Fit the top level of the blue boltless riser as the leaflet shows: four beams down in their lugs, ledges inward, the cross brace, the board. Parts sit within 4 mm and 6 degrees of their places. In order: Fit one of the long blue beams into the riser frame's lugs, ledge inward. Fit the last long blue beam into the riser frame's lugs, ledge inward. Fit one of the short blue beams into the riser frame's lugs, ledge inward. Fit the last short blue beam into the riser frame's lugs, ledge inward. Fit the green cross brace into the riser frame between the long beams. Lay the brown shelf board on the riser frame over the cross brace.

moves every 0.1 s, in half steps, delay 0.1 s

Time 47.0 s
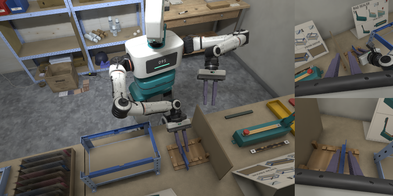C549 R544736349518564426403500476028e464667377 L573676385490564424401499512028e636644485

R500538500
R500522500
hold
hold
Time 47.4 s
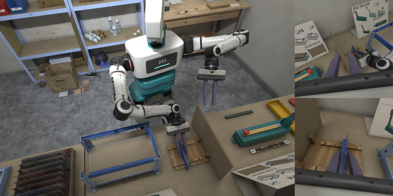C549 R543744349518564425403501477028e465672377 L573676385490564424401499512028e636644485

R500500502500500500472
hold
hold
hold
hold
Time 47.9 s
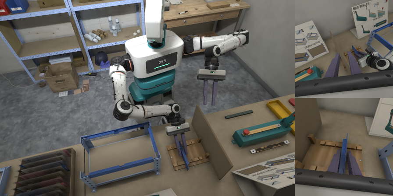C549 R543744349518564425403501477016e465672377 L573676385490564424401499512028e636644485

hold
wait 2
R500478500
R498454500e496470497
R486430498e479450493
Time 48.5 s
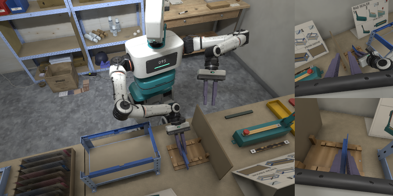C549 R543741349518564426403500476016e465672377 L573676385490564424401499512028e636644485

R474414498
R456402496
R443394492500498500500
R431398490e412438507
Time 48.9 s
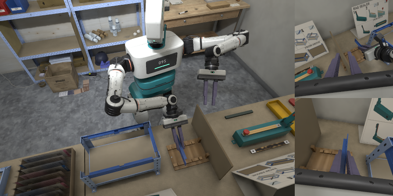C549 R536721348519564426403501476016e456660376 L573676385490564424401499512028e636644485

R421406486502498502500
R412416483502498502500
R402426482500498500500
R391440482e374490546
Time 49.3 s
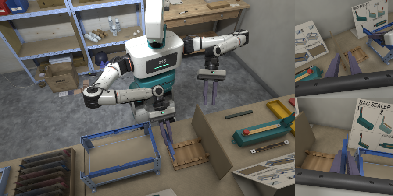C549 R518702345521565427404501473016e434649380 L573676385490564424401499512028e636644485

R385454481500500500500e376502559
R384468481e376516571
R382478481e383530582
R377486482
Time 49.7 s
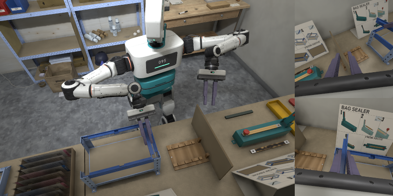C549 R493692342522565427404501473016e406650393 L573676385490564424401499513028e636643485

R377494484
R377502484
R377506484500502502500
R377510486500504502500
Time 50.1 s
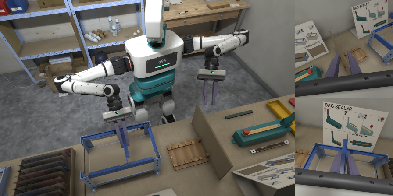C549 R465692338521565427404501473016e385660415 L573676385490564424401499513028e636643485

R376516488e463550602
R376520488498504502500e476550594
R378520488
R386522491
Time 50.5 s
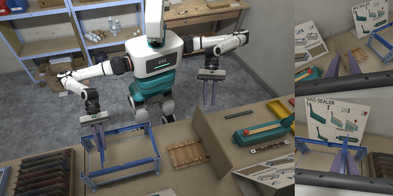C549 R438695336519564426403501475016e377671437 L573676385490564424401499513028e636643485

R396524493500504500500
R420522496e500518540
R448518498e500514526
R474510498e501508510
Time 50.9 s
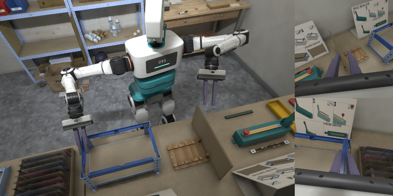C549 R417700334518564425403501477016e376676451 L573676385490564424401499512028e636643485

hold
hold
hold
hold
R500506500500498502500
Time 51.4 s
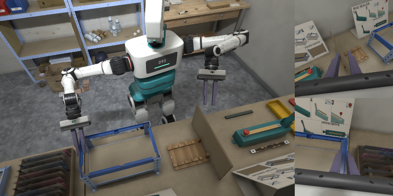C549 R416701334518564426403500477016e376677452 L573676385490564424401499512028e636644485

R500514500
R496518499
R494516499
R490508499
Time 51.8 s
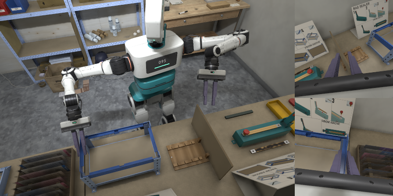C549 R415704334518564426403499476016e376677452 L573676385490564424401499512028e636644485

R488504498
R492504499502500500500
R494508499506500503500
R494510499508500503500
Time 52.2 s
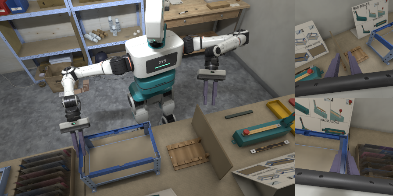C549 R414705334518565426403500476016e376677453 L573676385490564424401499512028e636644485

R494510497506500503500
R495508493504500503500
R498506488
R497510490496500501500
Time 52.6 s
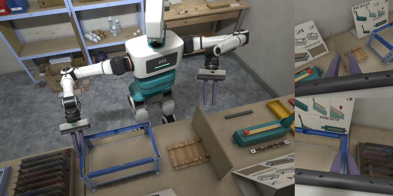C549 R414707333518568429403500476016e376676450 L573676385490564424401499512028e636644485

R497514495490500499500
R496518499
R498520502496500499500
R500522502
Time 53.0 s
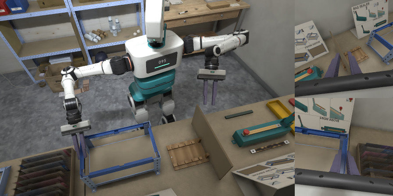C549 R414709333518565426403500476016e376676452 L573676385490564424401499512028e636644485

R500520502498500500500
R500512502
Re502508500
hold
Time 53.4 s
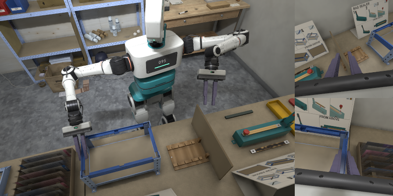C549 R414712333518564425403500476016e376676454 L573676385490564424401499512028e636644485

hold
R500500500500500500500
hold
hold
hold
R500500500500500500512
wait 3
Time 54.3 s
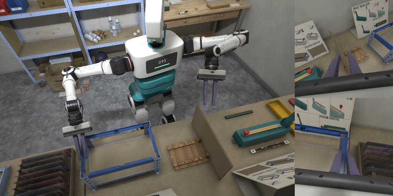C549 R414712333518564425403499476016e376678454 L573676385490564424401499512028e636644485

hold
hold
L502502500500500500517
R499490506 L516510502502494498500
R496474514 L536522505502484498500
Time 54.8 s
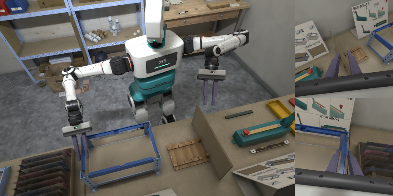C549 R414712333518564425403500476028e376678454 L573676385490564424401499512028e636644485

R489452521502502500500 L563538513504468499500
R481434519 L586552519506452499500
R470426512500504500500e500502498 L601560525506440501500e500506498
R461426502500508500500e499500490 L605566529508432501500
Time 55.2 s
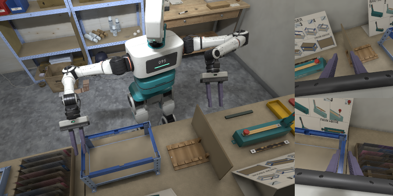C549 R412702337517564425403500477028e376677456 L586684387508566426401500489045e637646486

R464438497500508500500e498494486 L606566536508430501500
R473458494500506500500e501494482 L605568540508430501500
R484476496 L601568543506430503500
L599568545506430503500
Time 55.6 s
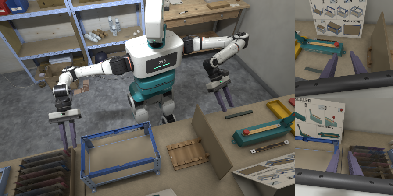C549 R404689337514564424402500482028e376677453 L609699395542571443419501441045e637648484

L594568548505430505500
L590566549503432505500
L586566551501432504500
L577564552501432504500
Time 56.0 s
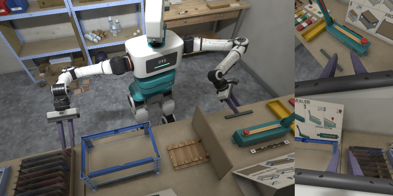C549 R404688337513564424402500482028e376677453 L630714405562574474460501408045e637655480

L567558550501434504500e498522488
L558554549500440502500e497516490
L544544543500454500500e499518494
L532532533500470502500
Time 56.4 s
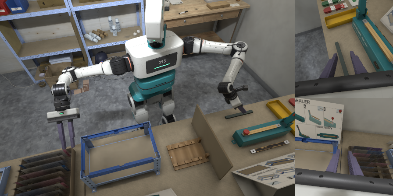C549 R404688337513564424402500482028e376677453 L646727416565576506509500400045e636660477

L517518519498484502500
L505506507
hold
hold
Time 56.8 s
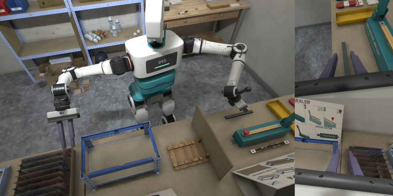C549 R404688337513564424402500482028e376677453 L650732421563576515524500403045e636662478

L500520498
L501542496
L500552498
L500550498500502500500
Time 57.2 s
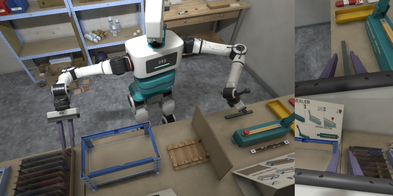C549 R404688337513564424402500482028e376677453 L650736421563576515524500403045e636664477

L500546500
L500538500
L500522500500500500500
hold
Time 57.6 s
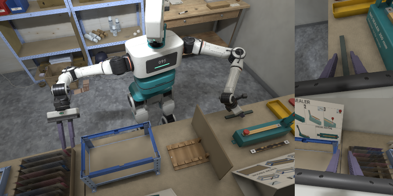C549 R404688337513564424402500482028e376677453 L651747421563576515523500403045e635669475

hold
L500500500500500500460
L500500500500500500460
L500500500500500500460
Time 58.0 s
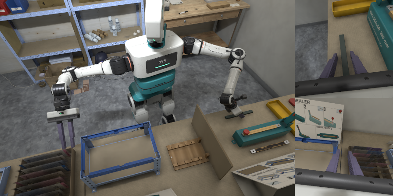C549 R404688337513564424402500482028e376677453 L651747421563576515524500403043e635669475

L500500500500500500468
hold
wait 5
L499478496500506500500
L495452491500512498500
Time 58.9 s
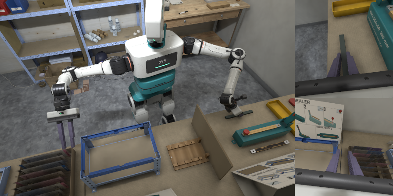C549 R404688337513564424402500482028e376677453 L651747421563576515524500403019e635669475

L485426478501520496500
Re500500498 L475410464503528496500e500456498
L468398455503534496500
L463394452501538494500
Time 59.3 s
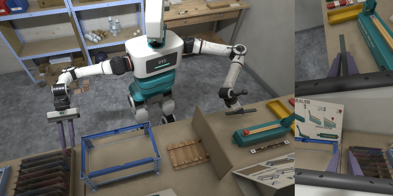C549 R404688337513564424402500482028e376677453 L647733416566575506508500400019e636662476

L459392450499540492500
L457394447499542492500
L453396445499544494500e494454501
L450396444499546494500e493450505
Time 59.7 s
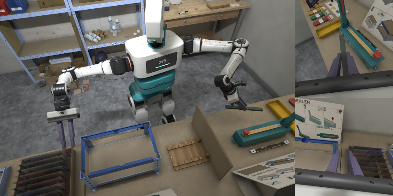C549 R404688337513564424402500482028e376677453 L638709405568571485477501403019e635653476

L447396446497548492500
L445400446495550493500
L447404448495546495500
L450414454495538495500
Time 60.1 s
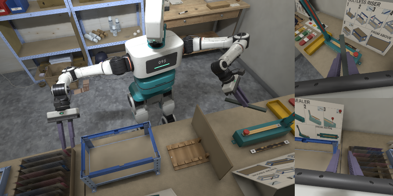C549 R404688337513564424402500482028e376677453 L627686392561567459444501417019e634644477

L460434466495526495500
L475456478496516497500e492480499
L488476488
hold
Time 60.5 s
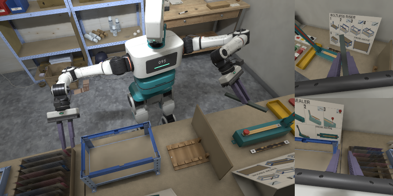C549 R404688336513564424402500482028e376677453 L618671385553564445427501431019e632638477

hold
hold
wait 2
B499500494
B497500484
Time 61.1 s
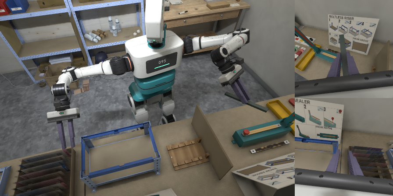C549 R404688337513564424402500482028e376677453 L617670384552564444427501432019e632638477

B495500473
R496500501 L496498499 B493500462
B491500452
R498500502 B490501444
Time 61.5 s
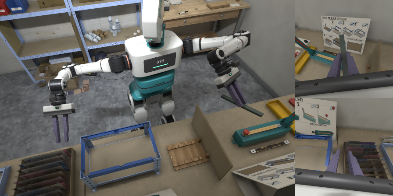C549 R391688347507564423400499490028e373677465 L608670377548564440422501438019e629638469

L498498500500502500500 B489501437
R500500502 B488501431
B487501427
B486501425
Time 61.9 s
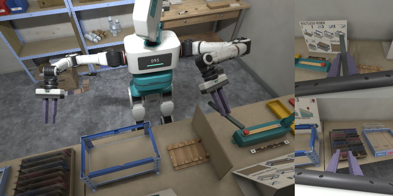C549 R364688375493564423400500509028e369677495 L583670364535565432411501455019e622638450

B486501424
B486501424
L500500500 B487501426
B488501431
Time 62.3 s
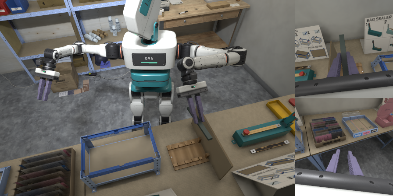C549 R340688417475564427405500532028e372677532 L549670354518565426403501477019e607638429

B488500437
B489500444
B491500452
R500500498 L502500500 B494501462
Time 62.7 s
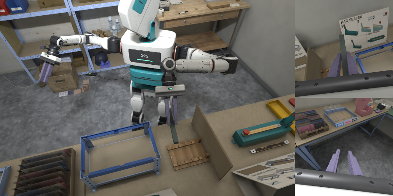C549 R327688456461564433413500550028e382677562 L520670353503565424400501496019e591638414

B496500472
R501500496 L502500498 B497500483
R501500496 L502500500
hold
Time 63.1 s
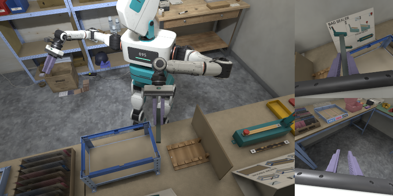C549 R324688474455564437418500558028e388677575 L507670354496564424400501506019e584638409

L502500498
hold
hold
hold
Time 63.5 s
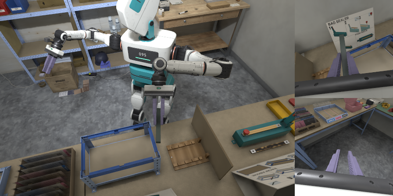C549 R324688473455564437418500558028e388677574 L507670354496565424400501506019e584638409

hold
L480510497500498500500
L459520492502496500500
L435536487508488499500
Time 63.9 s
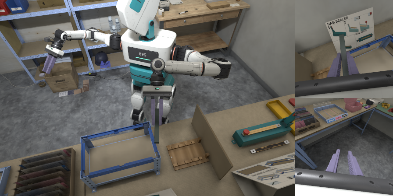C549 R324688473455564437419499558028e388677574 L504672354497565424400500505019e582638408

L419550486514480500500
L405556484514478502500
L399558483510480501500
L397558483508484503500
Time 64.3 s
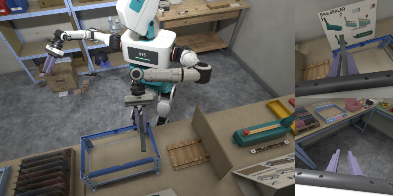C549 R324688473455564438419499558028e388677574 L486683350508572431401501490019e559639402

L398558481506488503500
L404556482504490503500
L413552485502492502500
L435542489502494502500
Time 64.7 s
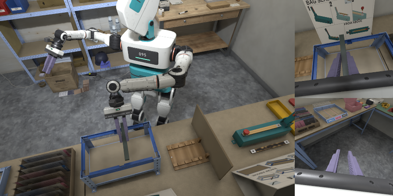C549 R324688473455564438419499558028e388677574 L464696346514576436402501479019e531645403

L459532492502496502500
L480516495
hold
hold
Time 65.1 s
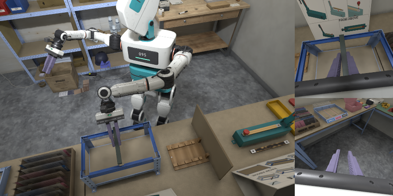C549 R324688473455564438419499558028e388677574 L456702345515577438403500477019e518651408

hold
hold
hold
L500498498
hold
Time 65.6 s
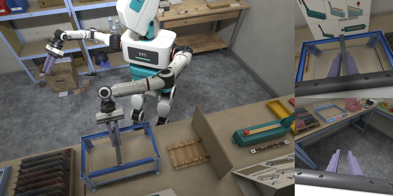C549 R324688473455564437419500558028e388677574 L457701345515577437403500477019e519650407

hold
hold
L500506502502500500500
L500512502504500501500
L500516500506500501500
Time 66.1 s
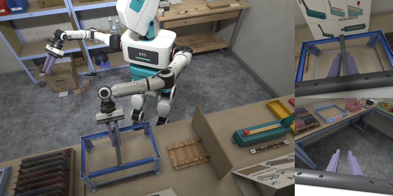C549 R324688473455564437419500558028e388677574 L457702345515577438403500477019e519651407

L500514498506500503500
L501510494504500503500
L504506488
L501510490496500497500
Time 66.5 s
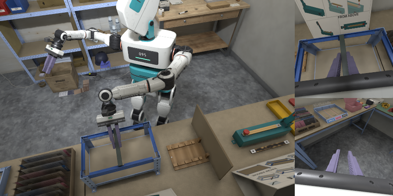C549 R324688473455564437419500558028e388677574 L457705344514579441403500477019e519652407

L500518498490500497500
L502514502
L505508505
L507506505502500500500
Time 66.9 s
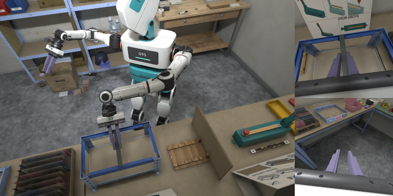C549 R324688473455564437419500558028e388677574 L457707343515576437403500477019e519653407

L510506503
L510506501
L508506501
L502506502
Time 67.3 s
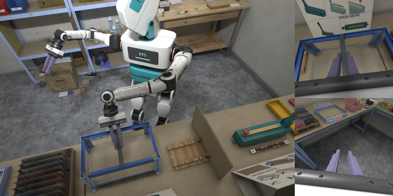C549 R324688473455564437419500558028e388677574 L458708344515576437403499476019e521653406

L496508501
L496512499
L496512499
L498508500
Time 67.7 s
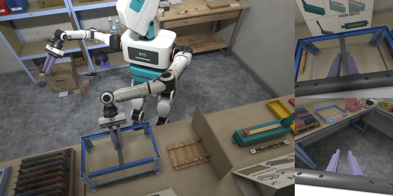C549 R324688473455564437419500558028e388677574 L458710344515577438403500476019e520654406

hold
hold
L500500500
hold
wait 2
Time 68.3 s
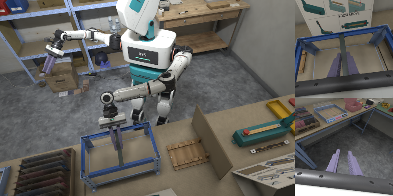C549 R324688473455564437419500558028e388677574 L458710344515577437403500477019e520655406

L500502498500500500527
hold
hold
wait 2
L500498500
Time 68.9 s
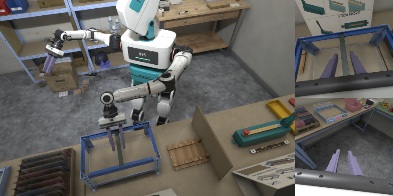C549 R324688473455564437419500558028e388677574 L458710344515577438403500477046e520655406

L499492504500500500489
L497474510
L508462515
L542464516
